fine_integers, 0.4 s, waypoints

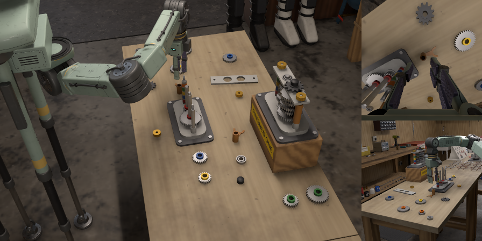R 639 54 108, 0 0 -100, 48 88 0, 40. Base. Camera 438 -1233 1054, 11 73 -68, 98 -19 -4
63852,5372,10786,-7727,-30432,-41,4006,0,0,0

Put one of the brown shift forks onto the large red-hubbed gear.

63769,5955,5049,-10948,-29461,-46,4007,-13,5,1
